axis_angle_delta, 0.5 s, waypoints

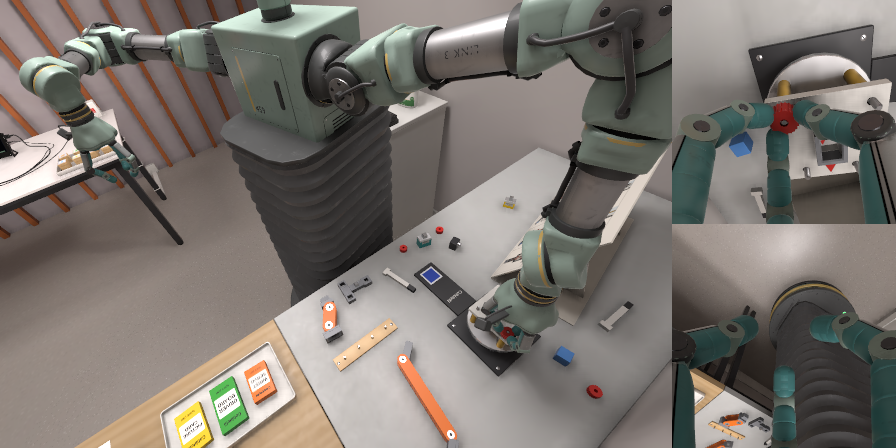R 398 -334 314, 0 0 -100, -100 0 0, 44, tips 0 -30 146, 26 15 146, -26 15 146. L 115 601 112, 0 0 -100, 7 -100 0, 15, tips 0 16 146, 12 -10 146, -9 -11 145. Base. Camera 469 580 725, -44 -53 -72, -66 74 -14

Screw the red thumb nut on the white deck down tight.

right position: 0.0 0.0 0.0; rotation: 0.94 -0.35 0.05 0.1; gripper: 4.4; thumb: 0.0 -0.1 0.0; index: 0.0 0.0 0.0; middle: 0.0 0.0 0.0
left position: 0.0 0.0 0.0; rotation: -0.01 0.01 1.00 11.1; gripper: 2.2; thumb: 0.0 0.4 0.0; index: 0.3 -0.2 0.0; middle: -0.3 -0.2 0.1
